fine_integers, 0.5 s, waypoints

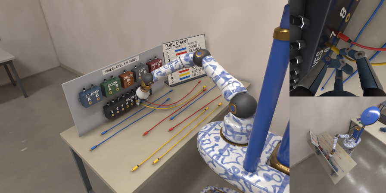R 725 43 73, 53 -4 -85, -84 6 -53, 20, tips 0 28 102, 9 8 144, -8 11 144. Base. Camera -201 795 814, 65 -57 -51, -69 -71 -9
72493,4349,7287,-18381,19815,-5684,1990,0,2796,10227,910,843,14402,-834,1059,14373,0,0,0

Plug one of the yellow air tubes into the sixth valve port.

71295,4389,6711,-18323,19736,-5756,0,0,2792,10028,-654,-234,13364,552,-66,13459,58,3,-1
